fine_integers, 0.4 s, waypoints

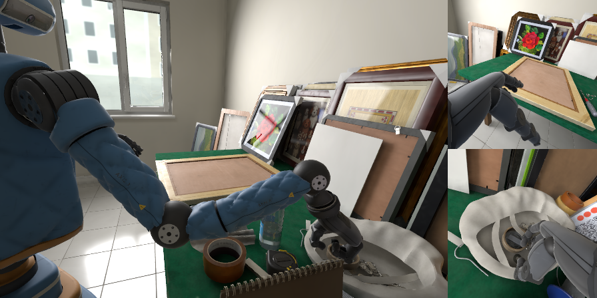R 351 -763 35, 13 18 -97, 18 -97 -15, 13, tips 17 26 108, 26 66 109, 6 44 75, -13 41 66. L 433 23 130, -4 -74 -67, -100 8 -2, 96, tips 17 13 122, 29 -106 123, 6 -107 125, -18 -107 121. Camera -163 -719 403, 87 42 -26, 45 -89 4
35054,-76334,3479,-29543,-2462,-2214,1276,1699,2588,10779,2573,6646,10924,560,4381,7470,-1314,4058,6628,43346,2316,13009,16460,-18015,7530,9600,1685,1262,12196,2906,-10595,12350,560,-10687,12460,-1799,-10704,12098

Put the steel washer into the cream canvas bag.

38976,-73824,9740,-28837,-2890,-3943,2796,1691,1589,10838,2678,7695,10924,560,4386,7427,-1326,4029,6603,43339,2315,13021,16456,-18016,7535,9600,1683,1261,12197,2905,-10594,12350,560,-10686,12460,-1799,-10704,12098
